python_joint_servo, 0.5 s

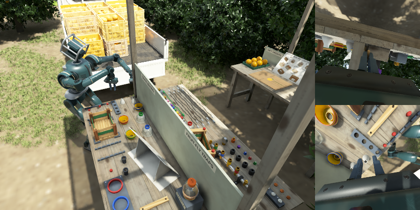R joints 105 27 -86 83 -77 103 142, 493 -112 236, 0 -1 -100, -99 -11 0, 30. L joints 69 68 -92 94 -29 18 -78, 559 258 49, 61 -66 -43, 73 68 -1, 5. Torso joints 342. Base. Camera 1465 -1506 1297, -27 75 -61, 94 34 0
right.servo_j([1.841, 0.464, -1.500, 1.455, -1.350, 1.796, 2.481])
right.gripper.move(0.030)
left.servo_j([1.201, 1.187, -1.603, 1.640, -0.502, 0.321, -1.368])
left.gripper.move(0.005)
torso.move(0.342)
base.move(0.000, 0.000, 0.000)

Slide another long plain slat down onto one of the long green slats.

left.servo_j([1.207, 1.216, -1.612, 1.653, -0.511, 0.336, -1.362])
left.gripper.move(0.000)
